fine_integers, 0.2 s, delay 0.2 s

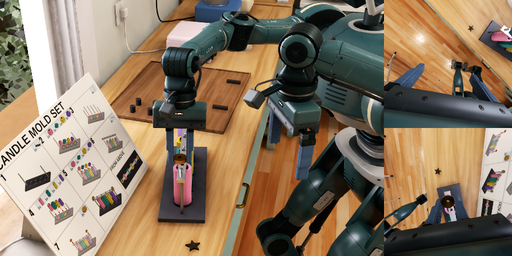R 537 141 176, 5 17 -98, 96 -29 0, 28. L 381 336 284, 0 0 -100, 0 -100 0, 110. Base. Camera 733 1017 786, -21 -83 -51, -97 24 0
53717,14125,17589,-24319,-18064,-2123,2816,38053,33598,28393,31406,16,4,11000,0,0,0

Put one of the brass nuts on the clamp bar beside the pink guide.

53517,13975,16111,-24317,-18066,-2118,1717,38051,33591,28397,31408,16,5,11000,2,4,0
